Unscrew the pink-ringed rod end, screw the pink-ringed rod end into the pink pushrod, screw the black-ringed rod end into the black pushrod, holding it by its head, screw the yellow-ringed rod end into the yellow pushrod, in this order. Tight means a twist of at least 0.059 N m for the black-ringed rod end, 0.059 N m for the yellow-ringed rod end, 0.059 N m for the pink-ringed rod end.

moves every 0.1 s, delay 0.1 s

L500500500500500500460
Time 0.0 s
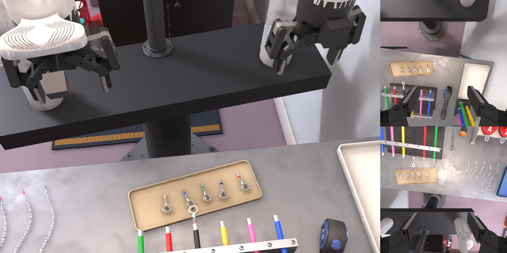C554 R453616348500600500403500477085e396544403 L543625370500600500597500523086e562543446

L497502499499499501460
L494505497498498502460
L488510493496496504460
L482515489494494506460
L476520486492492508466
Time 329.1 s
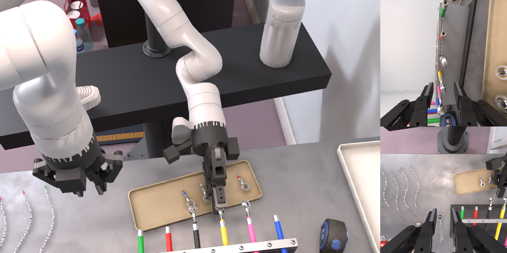C554 R454651327500600500599500511027e416549392 L509678331511514402493599513040e459612448

L500500500500500500500e510482482
L500500500e511482482
Le512483481
Le512484480
L500500501e510487485
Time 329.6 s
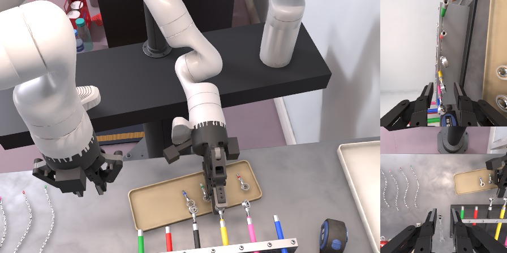C554 R454651327500600500599500511027e416549392 L509678331511514402493599513040e466602438

L500499503e505493495
L499499506e501496503
L499497510
L498491513
L499483513
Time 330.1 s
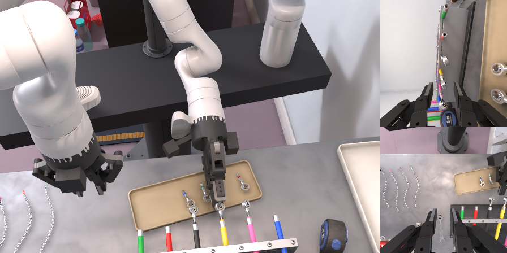C554 R454651327500600500599500511027e416549392 L508676336511514402493599513040e467598440

L499476512
L500470509
L499467507
L499470505e524465514
L500476504e523471507
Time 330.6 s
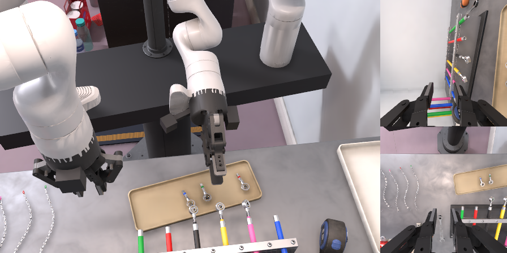C554 R454651327500600500599500511027e416549392 L508661340511514402493599513040e477580450

L500484502
L499491501
hold
L500499500
hold
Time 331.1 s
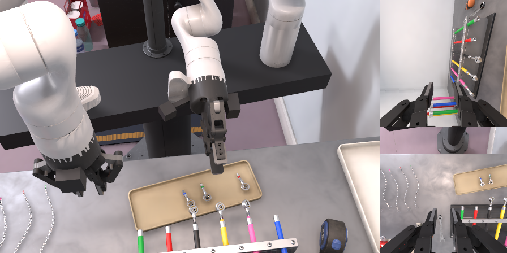C554 R454651327500600500599500511027e416549392 L508656341511514402492599513040e481575451

hold
hold
hold
hold
hold
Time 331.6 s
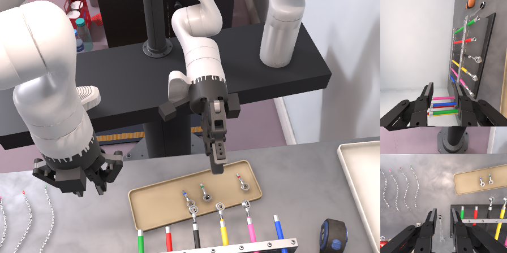C554 R454651327500600500599500511027e416549392 L508656341511514402493599513040e481575451

hold
hold
hold
hold
hold
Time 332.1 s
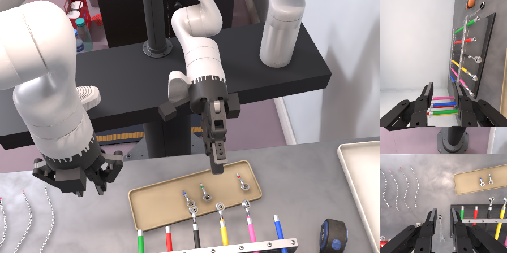C554 R454651327500600500599500511027e416549392 L508656341511514402493599513040e481575451

done
